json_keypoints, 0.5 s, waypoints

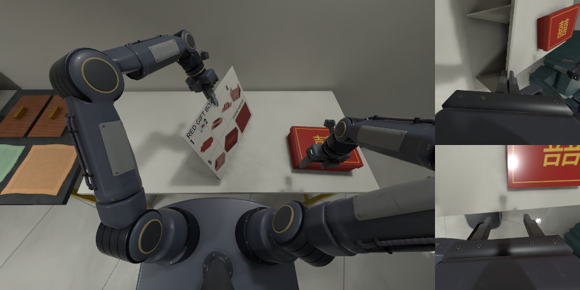R 291 -359 193, 0 0 -100, 0 -100 0, 70. L 527 15 282, -22 -44 -87, -38 -79 49, 3. Base. Head 0 60. Camera 40 -1 778, 50 0 -87, 0 -100 0
{"right": {"points": [290.8, -358.8, 312.6, 290.8, -313.6, 192.7, 290.9, -403.6, 192.5]}, "left": {"points": [553.5, 67.5, 386.8, 523.2, 5.7, 287.9, 531.8, 23.6, 276.7]}, "base": [0.0, 0.0, 0.000], "head": [0.000, 1.045]}

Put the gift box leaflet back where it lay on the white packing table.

{"right": {"points": [290.7, -358.8, 312.7, 290.7, -313.6, 192.7, 290.8, -403.6, 192.6]}, "left": {"points": [543.4, 19.3, 382.7, 486.3, -20.5, 284.3, 502.9, -8.9, 272.7]}, "base": [0.0, 0.1, 0.000], "head": [0.000, 1.044]}
